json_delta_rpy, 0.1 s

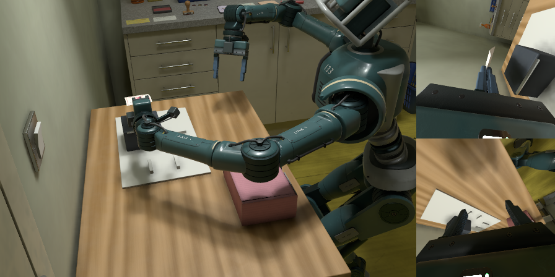R 456 -28 151, 1 40 -92, -100 2 0, 85. L 643 275 177, 56 -83 -4, -1 3 -100, 0. Base. Camera 58 1268 760, 30 -79 -54, -95 -32 -5

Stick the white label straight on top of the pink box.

{"left": {"position": {"x": -0.2, "y": 0.0, "z": 3.4}}}
